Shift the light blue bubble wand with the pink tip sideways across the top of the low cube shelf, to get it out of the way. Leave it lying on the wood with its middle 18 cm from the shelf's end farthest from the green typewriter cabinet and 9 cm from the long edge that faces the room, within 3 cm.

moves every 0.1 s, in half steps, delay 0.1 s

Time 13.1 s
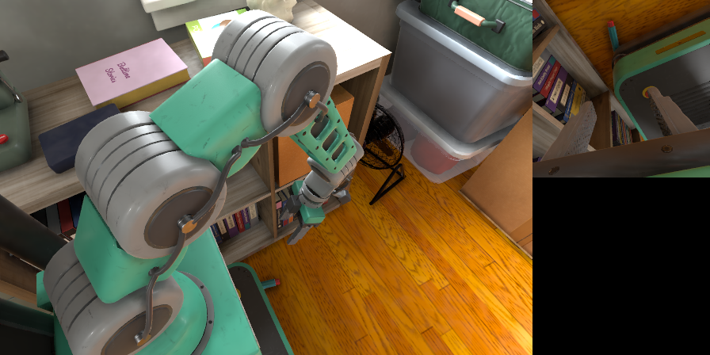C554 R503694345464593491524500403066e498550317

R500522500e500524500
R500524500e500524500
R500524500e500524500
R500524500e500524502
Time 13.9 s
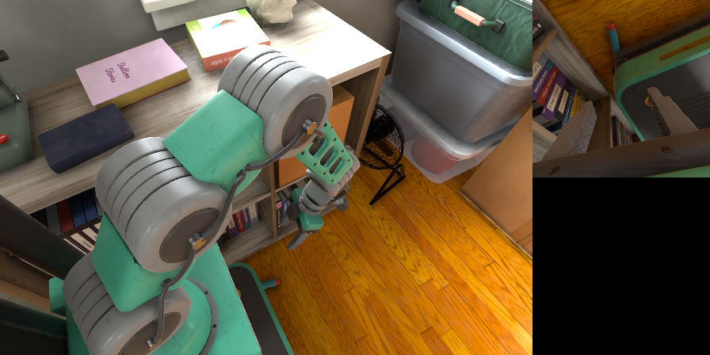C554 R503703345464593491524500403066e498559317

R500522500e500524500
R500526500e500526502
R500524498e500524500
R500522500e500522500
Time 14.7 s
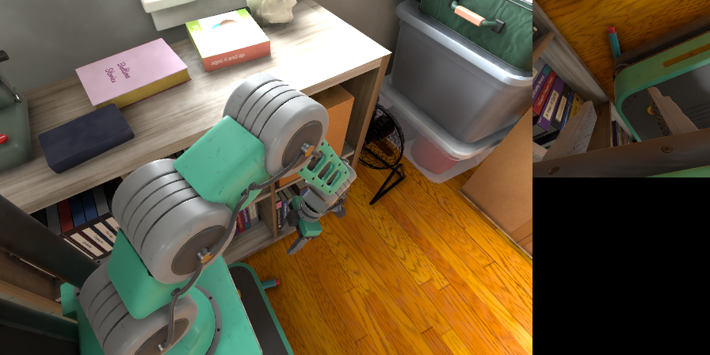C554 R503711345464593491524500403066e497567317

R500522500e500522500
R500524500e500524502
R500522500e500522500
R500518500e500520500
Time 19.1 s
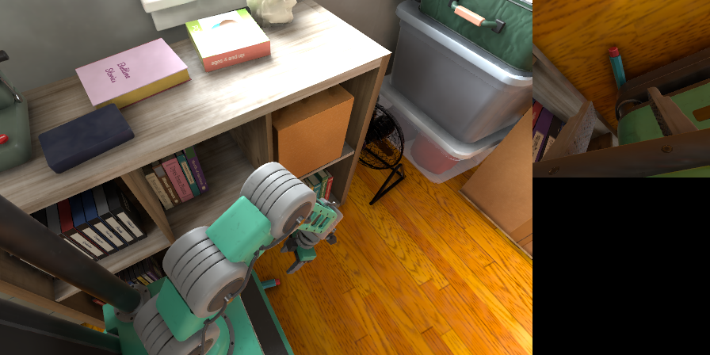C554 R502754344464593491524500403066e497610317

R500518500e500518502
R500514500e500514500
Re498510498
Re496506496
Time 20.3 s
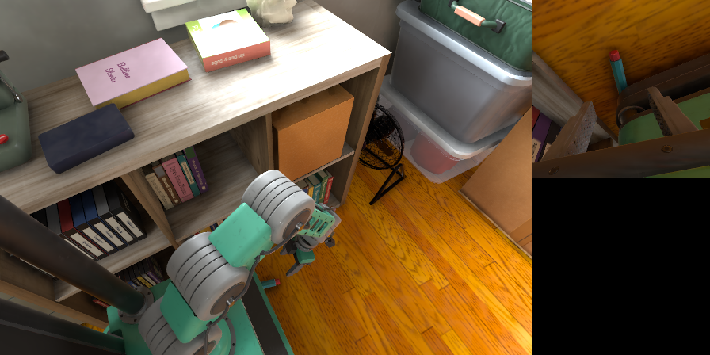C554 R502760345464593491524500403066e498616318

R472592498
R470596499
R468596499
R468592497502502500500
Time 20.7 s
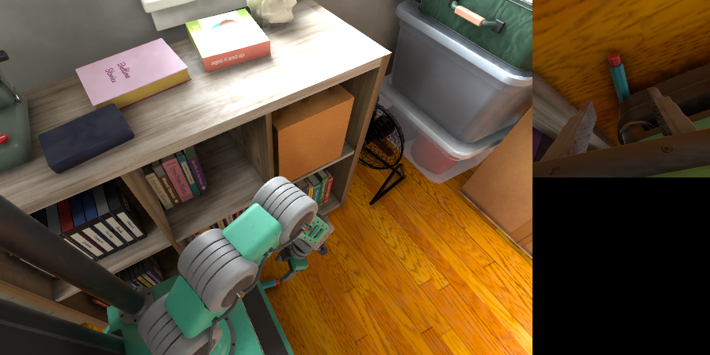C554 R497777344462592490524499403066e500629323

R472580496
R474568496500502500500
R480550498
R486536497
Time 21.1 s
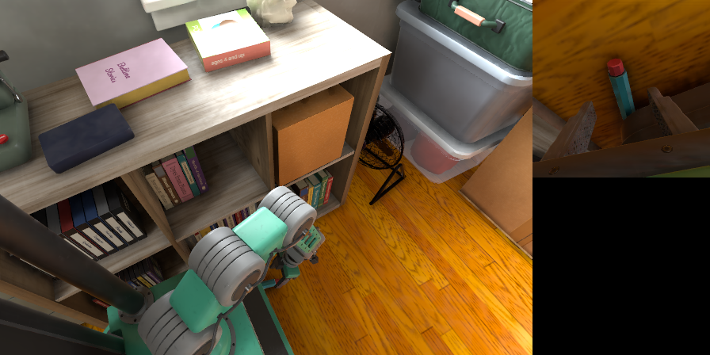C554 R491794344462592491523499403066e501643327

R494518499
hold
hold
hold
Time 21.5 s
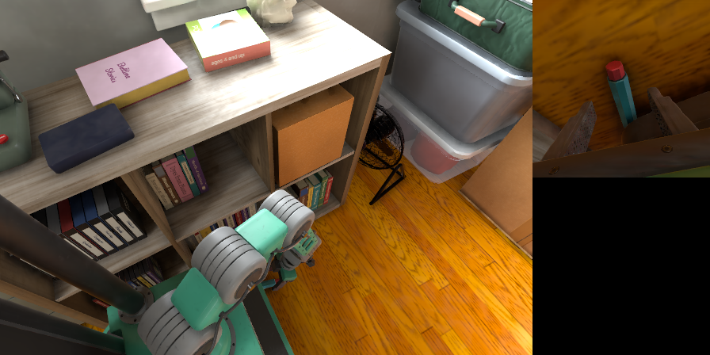C554 R489798343462592491523499403066e501647328

R494514499
R488528497
R479542494
R480544496
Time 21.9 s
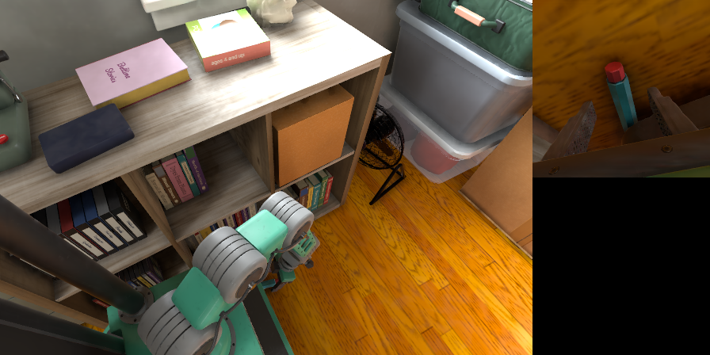C554 R487802343462592490523499403066e501649329

R480542496
R486534497
R490526497
R492518499
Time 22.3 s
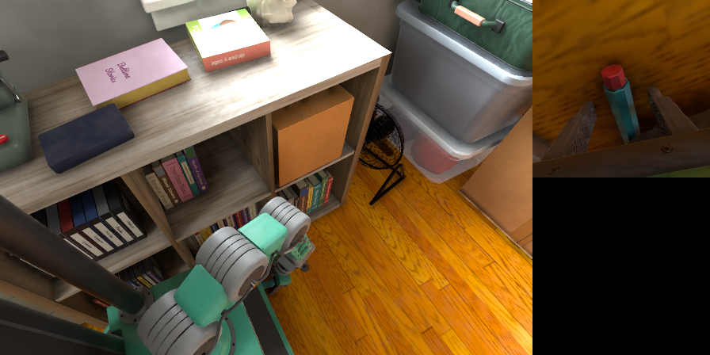C554 R484810342462592490523499403066e500656330

R496510500
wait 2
R500500500500500500460
R500500498500500500460
R500500500500500500460
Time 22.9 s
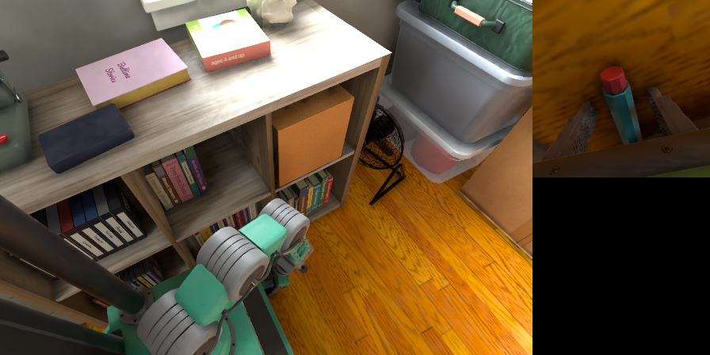C554 R483811342462592491523499403066e499659330

hold
R500500500500500500460
R500500500500500500460
R500500500500500500460
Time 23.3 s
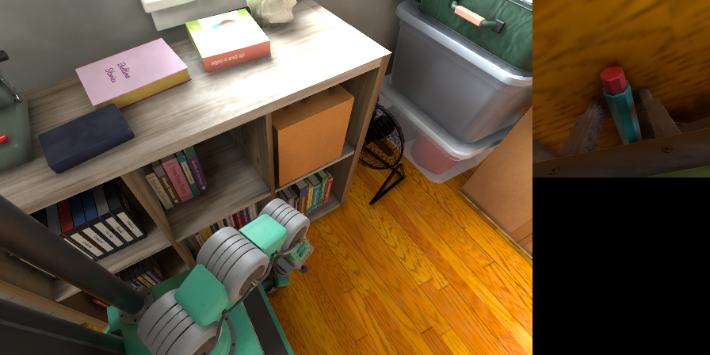C554 R483811342462592491523499403042e499659330

R500498500500500500467
hold
hold
R502500500
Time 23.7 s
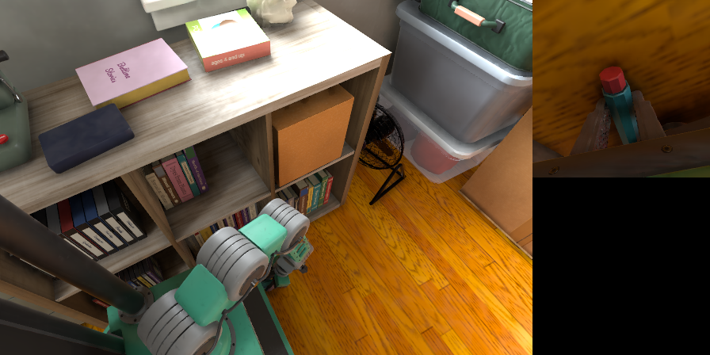C554 R483811342462592491523499403029e499659330

R510500503
R525498506
R543498510
R557498511
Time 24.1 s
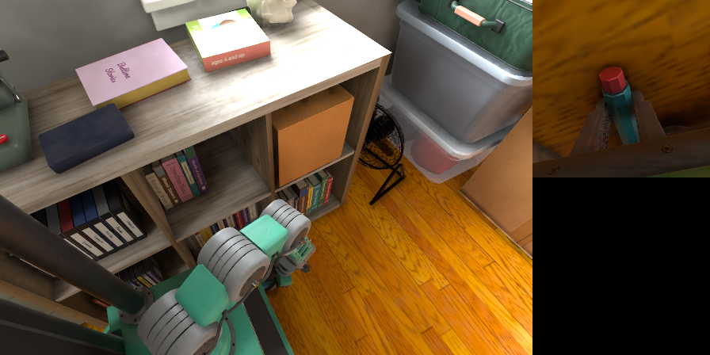C554 R486811343462592491523499403029e500659329

R574500516
R586498519
R592498520
R592498520
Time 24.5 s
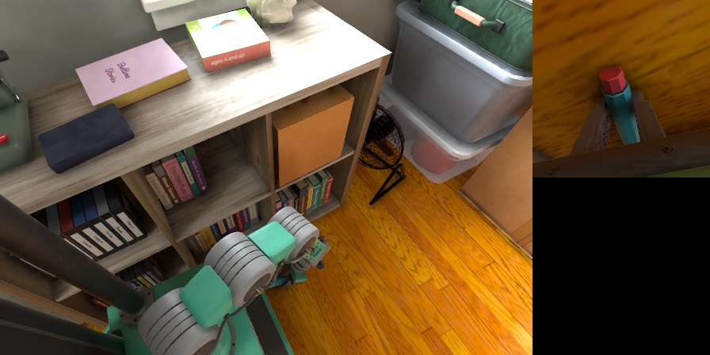C554 R501811346462592491523499403029e504662326

R594500520
R594500520
R594500520
R594498522
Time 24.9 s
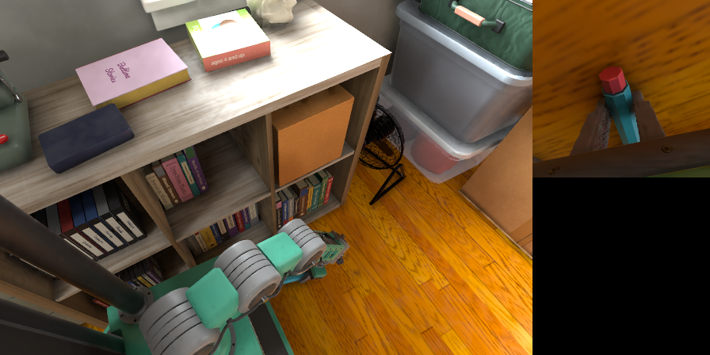C554 R519811350462592490523499403029e509670322

R592494520502502500500
R584484519
R561460513
R535438509
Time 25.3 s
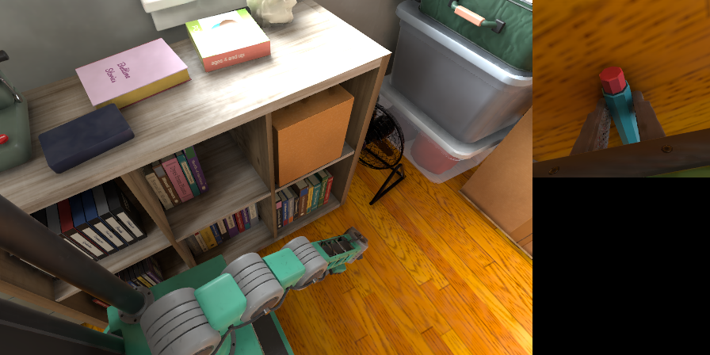C554 R537809354462592491522500402029e510683317

R516436505
R504454500
R498476498
R500488500
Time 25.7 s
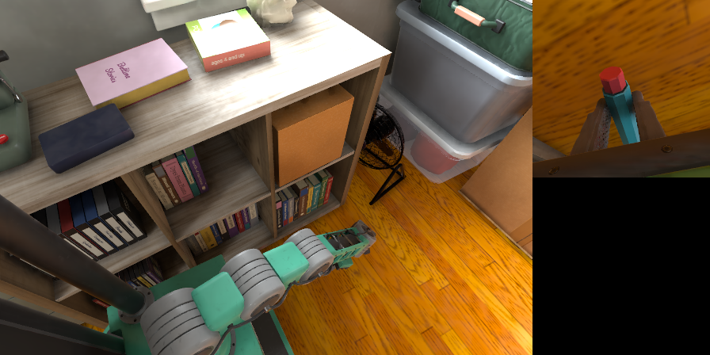C554 R540798355462592492522500402029e513674318

hold
hold
hold
R504482496498508496500
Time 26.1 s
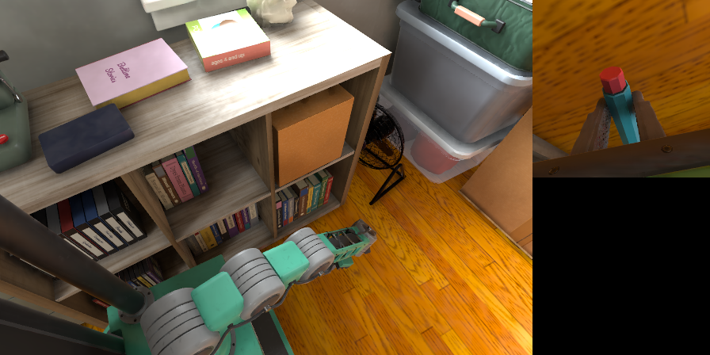C554 R540798355462592491522500402029e513672318

R507462491497516492500
R513436485497526488500
R514424479497534486500
R516416477499538484500
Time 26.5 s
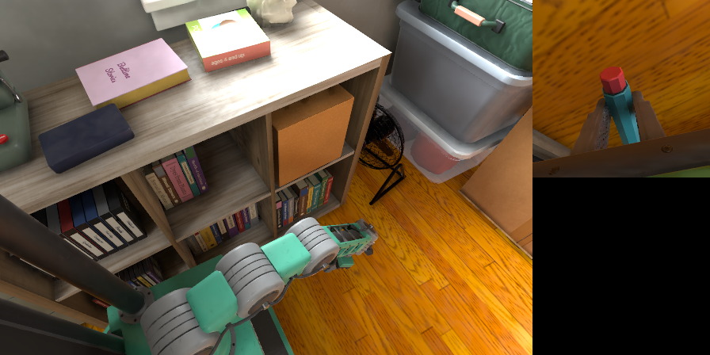C554 R541790353467594495509498400029e514660318

R512414477499538484500
R512414477499538486500
R512414477501540488500
R512416477501540488500
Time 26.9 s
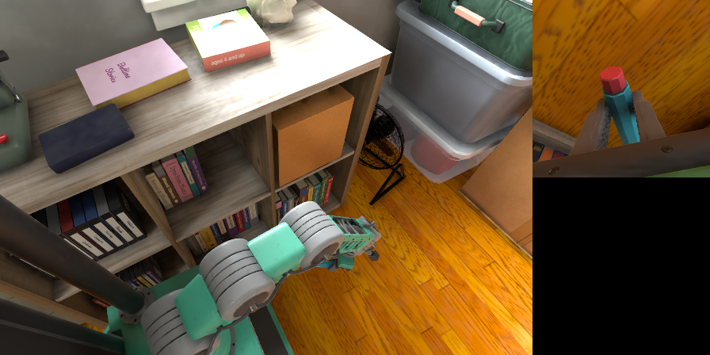C554 R544773349479598503482499402029e512637314

R508418477501540490500
R508418479503540490500
R506418479505540492500
R506418479505540492500
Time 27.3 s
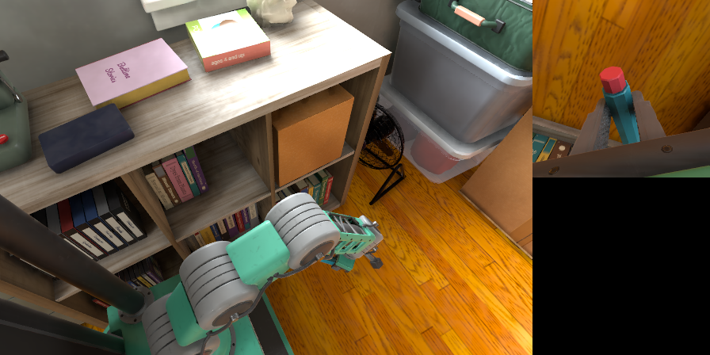C554 R546757344489599510455504411029e507618307

R504418480505540494500
R504418482507540493500
R501418486507540493500
R499418488508540495500
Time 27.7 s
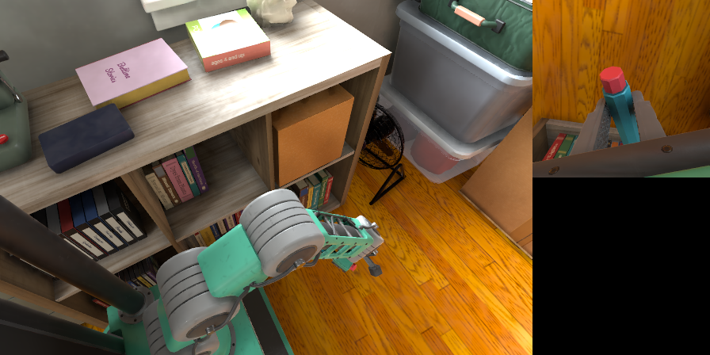C554 R547741340499599517433512427029e498604300

R501416490510540495500
R499420492510540497500
R498418494512540497500
R496418496512540497500
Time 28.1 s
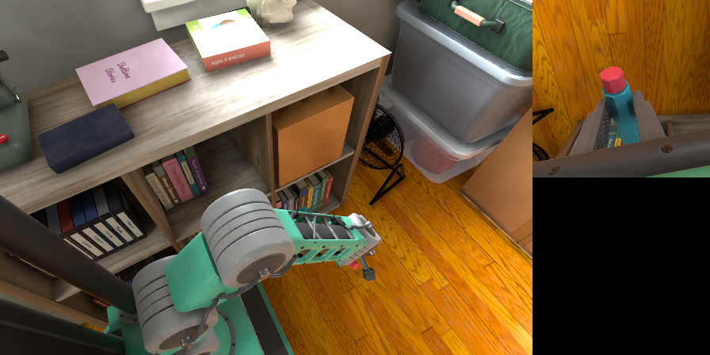C554 R547725338508597522416519450029e487593293

R494418499512540499500
R492420503512540501500
R491420507514540501500
R489418513514538501500
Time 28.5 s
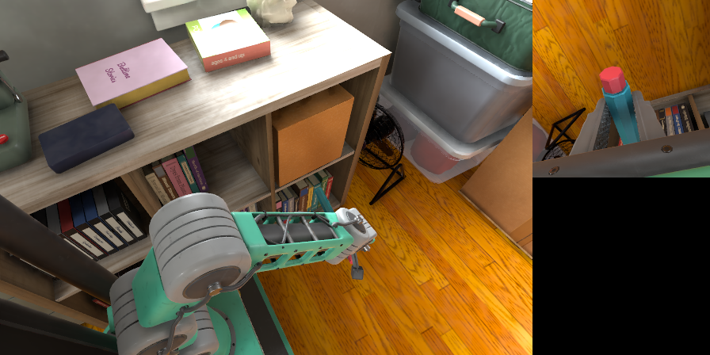C554 R546709338516595527405523477029e474585286

R489418517516538501500
R488418521516538503500
R486418523516538505500
R485416531516538505500
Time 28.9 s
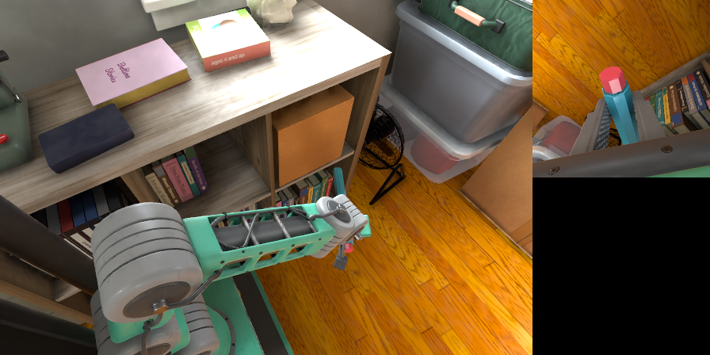C554 R543693342524592532403523506029e461581281

R483420534517538507500
R481418542519538506500
R480416548519538506500
R476416554519536506500
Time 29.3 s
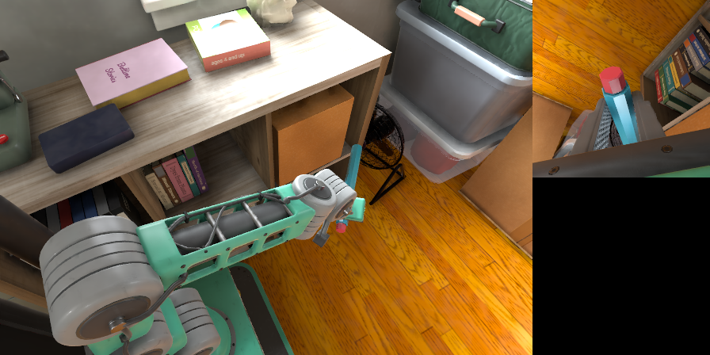C554 R540676349529589535408517534029e452579276

R475416560519536508500
R473418566519536510500
R475424566517534511500
R479438558513526509500
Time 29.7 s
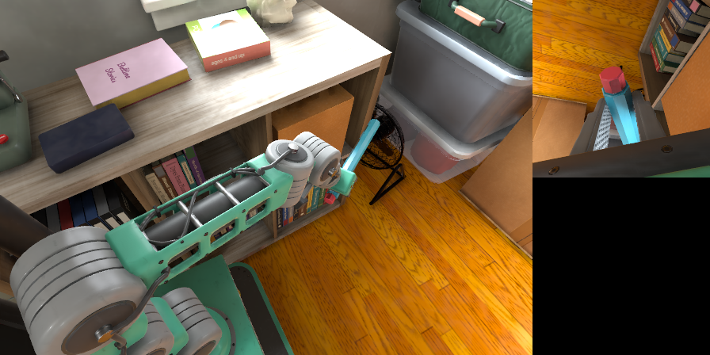C554 R534660360533587537419507558029e448578272

R486454545510518505500
R492476525506510503500
R497490510
hold
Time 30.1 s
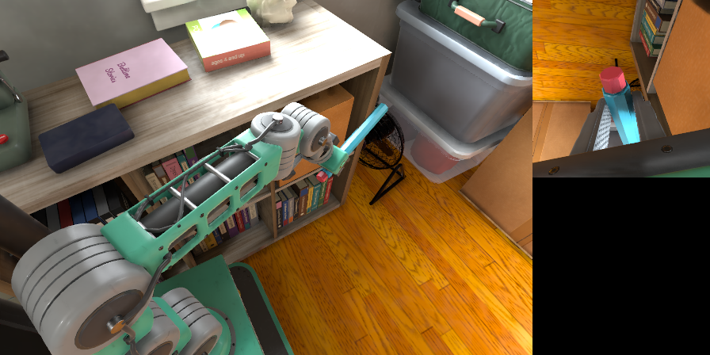C554 R531652368534586537426500567029e449578273

hold
hold
R500498500502500498500
R500488500e498484498
R500476500e500472498
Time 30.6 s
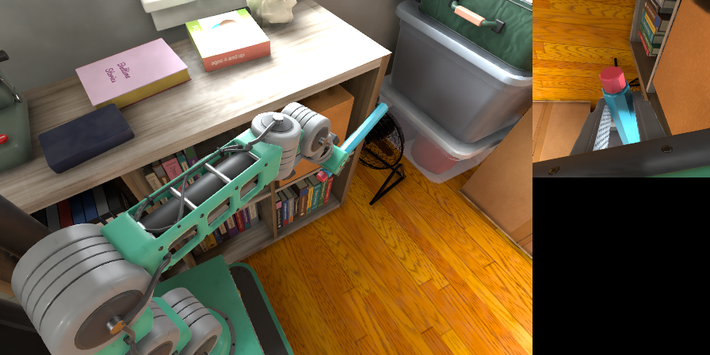C554 R532652368534586538426500567029e449578273

R500462500e500460500
R500456500e500454500
R500442500e500446500
R500434500e498446498
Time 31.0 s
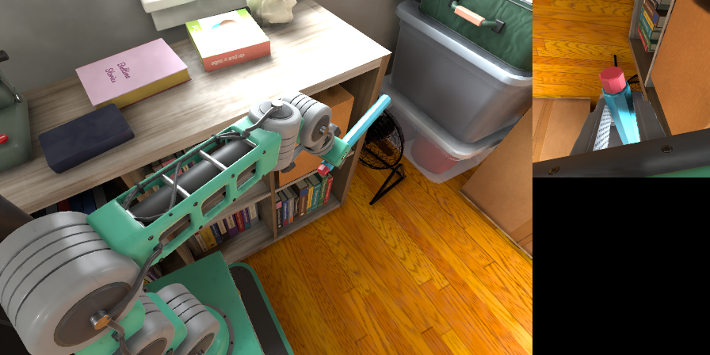C554 R532644368534586538426500567029e449571273

R500438500e498450498
R500448500e500454500
R500454500e500454500
R500454500e500454500
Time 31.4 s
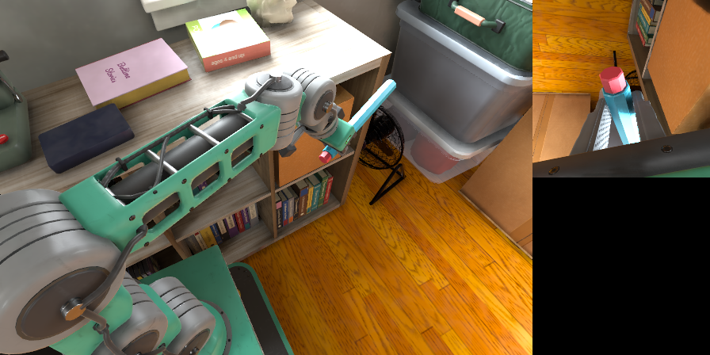C554 R532633368534586538426500567029e448561273

R500452500e500454500
R500452500e500452500
R500452500e500452500
R500452500e500452500
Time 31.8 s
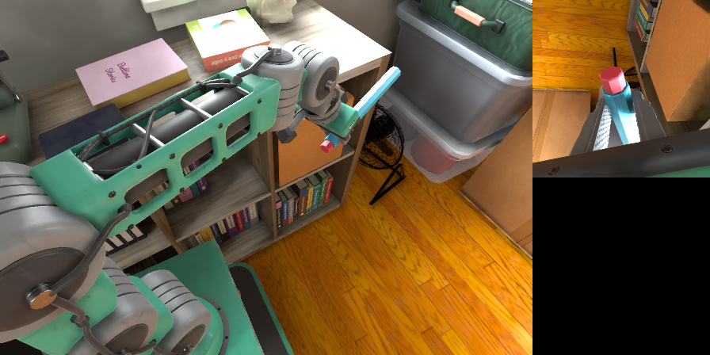C554 R532625368534586538426500567029e448552273

R500452500e500452500
R500452500e500452500
R500452500e500452500
R500454498e500452500
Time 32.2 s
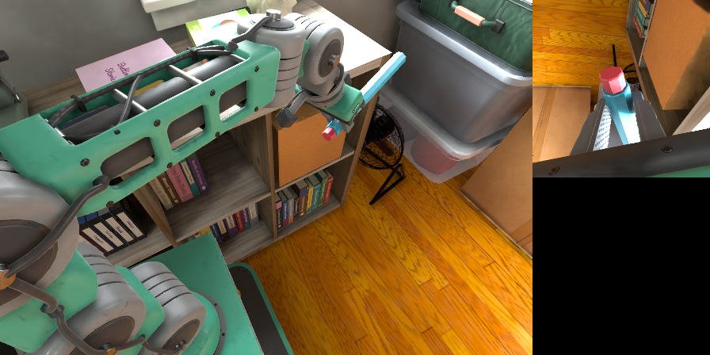C554 R532615368534586538426500567029e449542273

R500454500e500450500
R500466500e500454502
R500478500e500470502
hold
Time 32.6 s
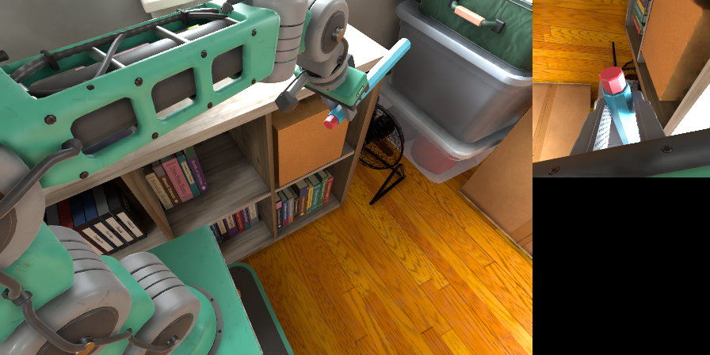C554 R532607368534586538426500567029e449532273

hold
hold
hold
hold
R493494517500502500500
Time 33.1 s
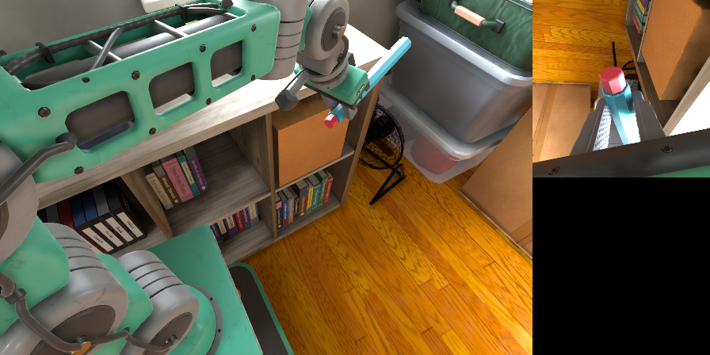C554 R532606368534586538426500567029e449531273

R483490536498506502500
R471484561498510502500
R463482579498512502500
R458482592498512504500
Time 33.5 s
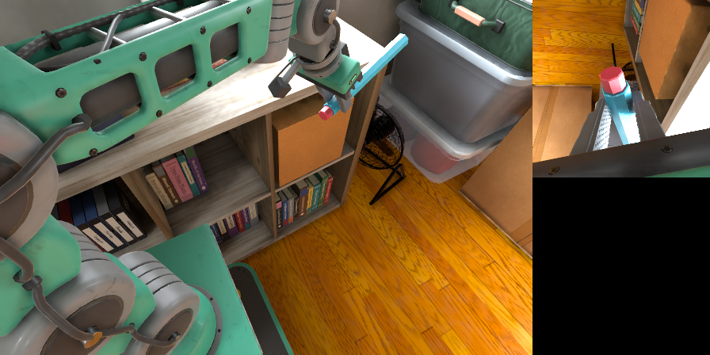C554 R529605374535587535429500570029e451531276

R454484598496514504500
R454486600496516504500
R450490603496516504500
R452498602498514504500
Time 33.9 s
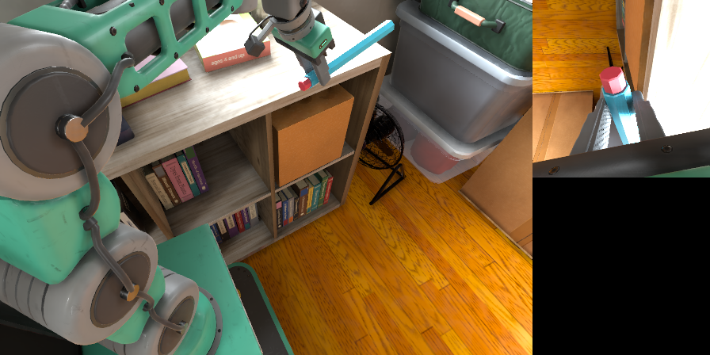C554 R520602392535589529436500577029e456532290

R454504600498514504500
R458516592498512504500
R463526583498512504500
R469540565498510502500
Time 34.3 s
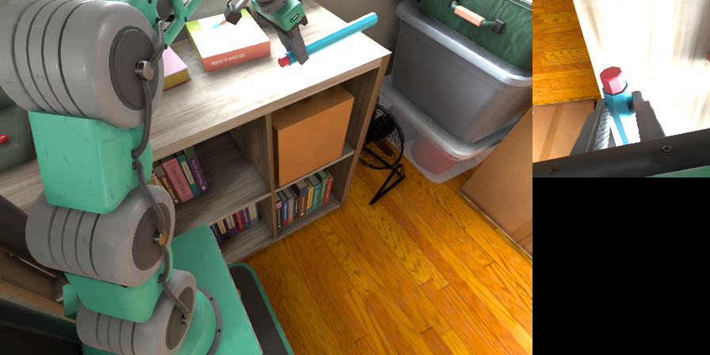C554 R510602412534591523444500583029e458539311

R478546548500508500500
R488548527500504500500
R493542515
R499532506
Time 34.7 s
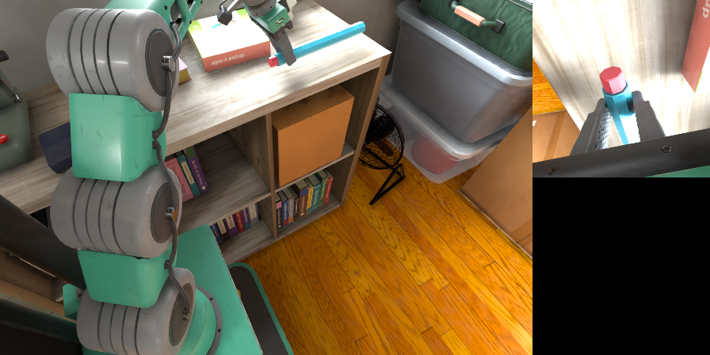C554 R505611422534592520449500586029e457547323

R500520500502502500500
hold
R500504498
hold
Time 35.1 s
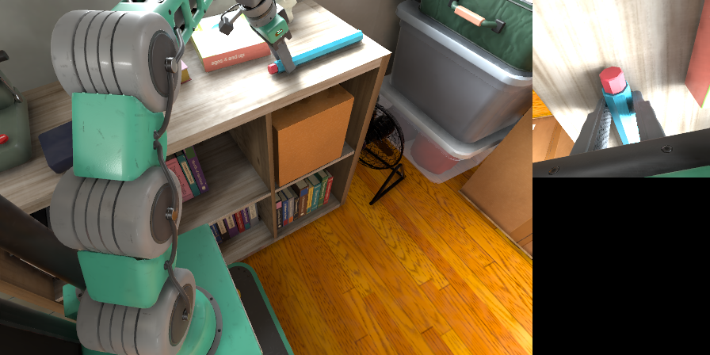C554 R505616422534592520450500587029e457547323

R500500500
hold
R500500500498500500537
hold
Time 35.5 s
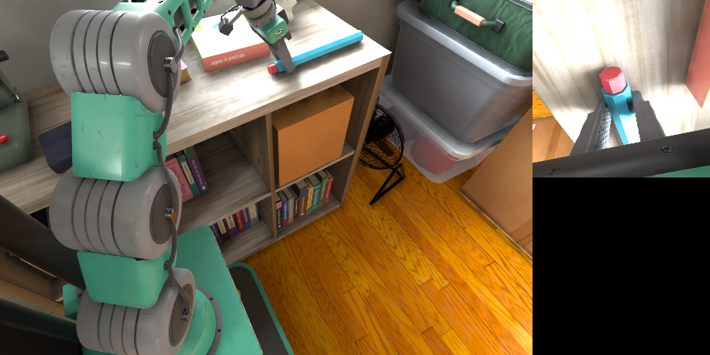C554 R505616422534592520450500587029e457547323

hold
hold
hold
hold
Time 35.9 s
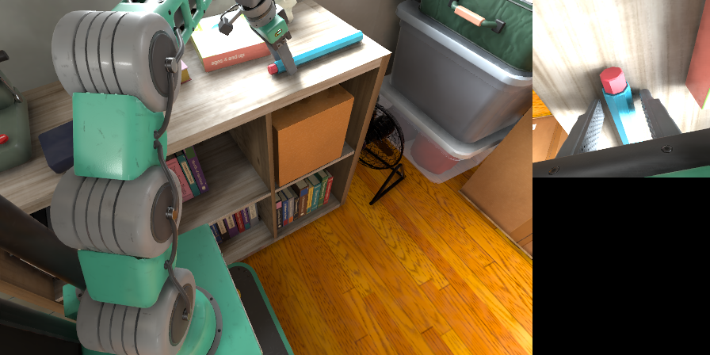C554 R505616422534592519450500587052e457548323

hold
hold
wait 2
R496480496
R489456493502498500500
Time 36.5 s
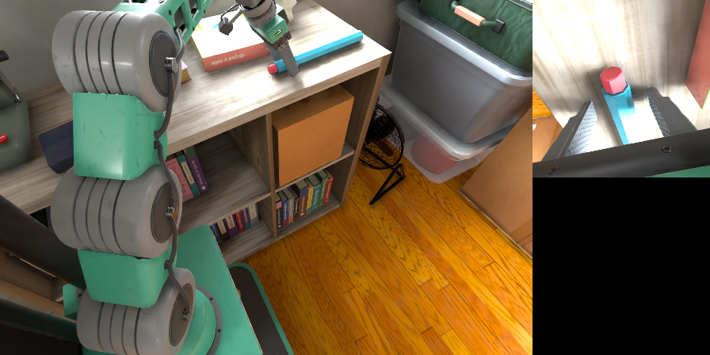C554 R505616422534592519450501587066e457548324

R483426483504494496500
R476410472505488492500
R471410464507486489500
R473422460505488490500
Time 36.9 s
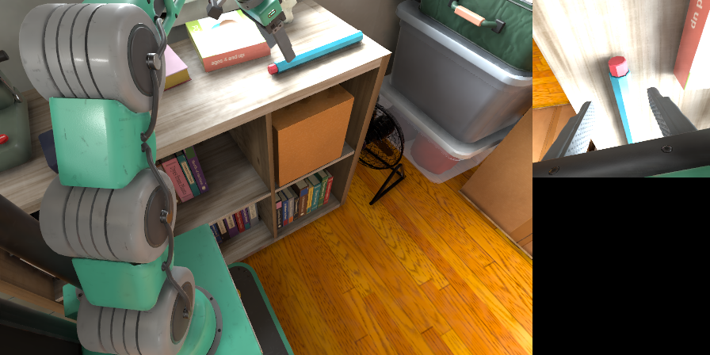C554 R501601419536590524445500584066e455543318

R479444466503492494500
R484462475502496496500
R491482485500498498500
R496494494
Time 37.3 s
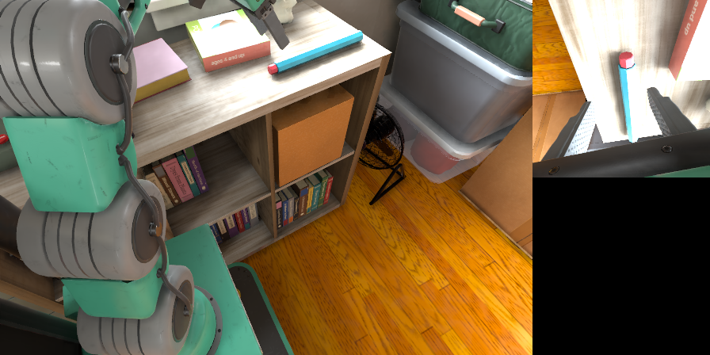C554 R497591412539587529441500581066e452537308

hold
hold
hold
hold
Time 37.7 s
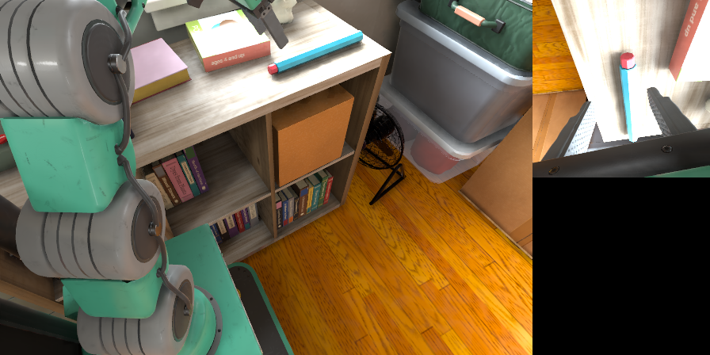C554 R497591412539587529441500581066e452537307

hold
hold
hold
hold
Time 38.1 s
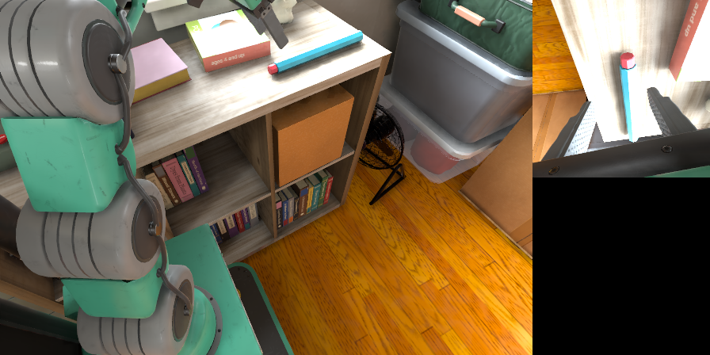C554 R497591412539588528441500581066e452537307

hold
